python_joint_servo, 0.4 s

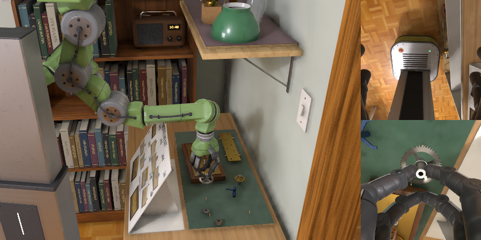R joints 84 -18 49 64 142 115 -62, 119 -570 124, 0 -1 -100, -50 87 -1, 6, tips 19 -10 146, 18 11 146, -18 7 144, -18 -5 144. L joints -32 8 32 78 106 164 -132, 457 -43 260, 0 0 -100, 0 -100 0, 126, tips 18 74 147, 18 -74 147, -18 -74 147, -18 74 147. Torso joints 842. Base. Camera -1007 -614 983, 86 10 -50, 11 -99 0
right.servo_j([1.469, -0.319, 0.848, 1.124, 2.476, 2.010, -1.090])
right.gripper.move(0.006)
right.move_thumb(0.019, -0.010, 0.146)
right.move_index(0.018, 0.011, 0.146)
right.move_middle(-0.018, 0.007, 0.144)
right.move_ring(-0.018, -0.005, 0.144)
left.servo_j([-0.567, 0.146, 0.551, 1.362, 1.848, 2.859, -2.297])
left.gripper.move(0.126)
left.move_thumb(0.018, 0.074, 0.147)
left.move_index(0.018, -0.074, 0.147)
left.move_middle(-0.018, -0.074, 0.147)
left.move_ring(-0.018, 0.074, 0.147)
torso.move(0.842)
base.move(0.000, 0.000, 0.000)

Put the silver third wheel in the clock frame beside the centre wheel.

right.servo_j([1.336, -0.378, 0.966, 1.133, 2.407, 2.133, -1.361])
right.gripper.move(0.000)
right.move_thumb(0.019, -0.001, 0.143)
right.move_index(0.018, -0.003, 0.141)
right.move_middle(-0.018, 0.000, 0.141)
right.move_ring(-0.018, 0.002, 0.141)
